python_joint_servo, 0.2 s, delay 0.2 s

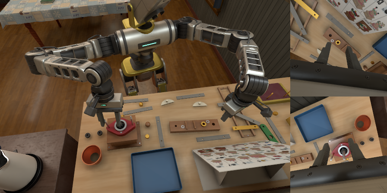R joints 127 55 -104 105 -83 93 66, 459 -273 304, 29 -10 -95, -32 -95 1, 48. L joints 101 31 -90 67 -83 98 50, 551 201 223, 0 0 -100, 23 -97 0, 39. Torso joints 384. Base. Camera 745 -208 827, -56 15 -82, 31 95 -4
right.servo_j([2.209, 0.962, -1.822, 1.841, -1.443, 1.631, 1.155])
right.gripper.move(0.048)
left.servo_j([1.759, 0.533, -1.577, 1.172, -1.456, 1.719, 0.880])
left.gripper.move(0.039)
torso.move(0.384)
base.move(0.000, 0.000, 0.000)

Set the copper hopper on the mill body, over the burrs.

right.servo_j([2.208, 0.958, -1.822, 1.840, -1.443, 1.631, 1.157])
left.servo_j([1.759, 0.535, -1.576, 1.176, -1.457, 1.717, 0.882])
base.move(0.020, -0.001, -0.147)
